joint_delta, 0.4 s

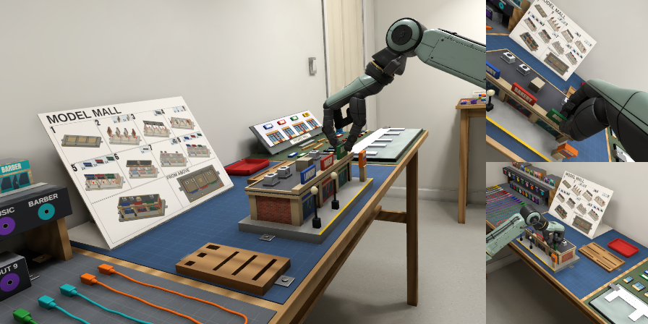R joints 32 -3 122 10 -79 -13, 500 -203 119, 7 -2 -100, 95 -30 7, 1, tips 19 45 148, 30 66 150, 9 65 150, -13 52 67. Torso joints 756. Base. Camera 523 670 281, 24 -95 -21, -97 -23 -10

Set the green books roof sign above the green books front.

R500496490500514498499t501509497i499494498m499494497r500500500 B500500500
